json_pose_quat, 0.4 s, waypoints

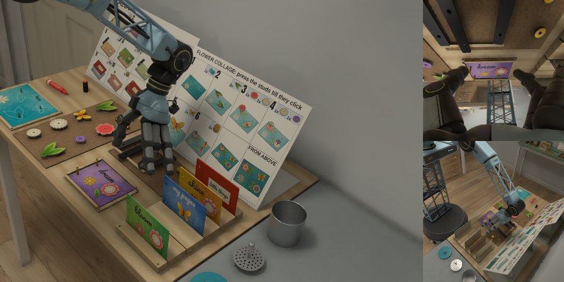R 803 -44 898, -45 5 -89, -19 -98 4, 97, tips 0 -66 176, 30 124 157, 0 54 178, -30 121 160. Base. Camera 110 -757 1666, 67 45 -59, 61 -79 10
{"arm": {"position": [0.803, -0.044, 0.898], "rotation": [0.002, -0.967, 0.100, 0.235], "gripper": 0.097, "thumb": [0.000, -0.066, 0.176], "index": [0.030, 0.124, 0.157], "middle": [0.000, 0.054, 0.178], "ring": [-0.030, 0.121, 0.160]}, "base": [0.000, 0.000, 0.000]}

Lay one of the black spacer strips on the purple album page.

{"arm": {"position": [0.835, -0.058, 0.893], "rotation": [-0.014, -0.982, 0.119, 0.144], "gripper": 0.067, "thumb": [0.000, -0.053, 0.176], "middle": [0.000, 0.036, 0.161], "ring": [-0.030, 0.124, 0.157]}}
